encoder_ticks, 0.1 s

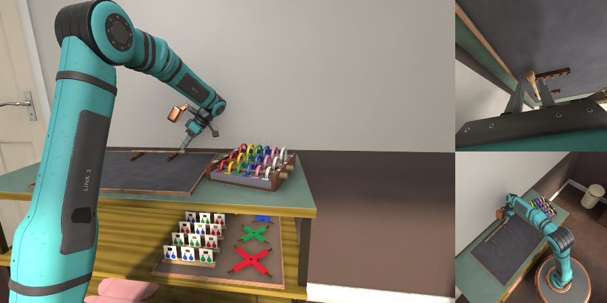R joints 31 16 97 37 79 -115, 730 -248 55, 18 59 -79, -96 30 0, 29. Camera -340 -292 314, 95 -13 -27, -14 -99 -3
2401,2235,3157,2472,2949,734,29

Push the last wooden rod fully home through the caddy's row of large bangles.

2402,2238,3168,2477,2937,723,29
